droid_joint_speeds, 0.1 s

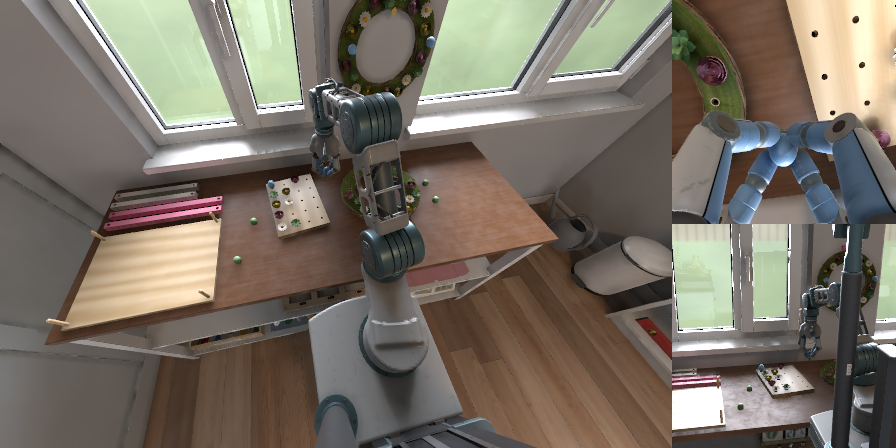R joints 8 -18 31 83 0 65 -25, 662 46 900, 1 0 -100, 82 57 0, 19, tips 0 -18 156, 17 0 157, 0 20 157, -21 0 157. Torso joints 529. Base. Camera 10 148 1490, 56 -12 -82, -21 -98 0

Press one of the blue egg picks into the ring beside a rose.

[0.28, 0.06, -0.28, 0.53, 0.02, -0.27, 0.01, 0.97, 0.000, 0.000, 0.000, 0.000, 0.000, 0.000, 0.000, 0.000, 0.000, 0.000, 0.000, 0.000, 0.000, 0.000, 0.000, 0.00]
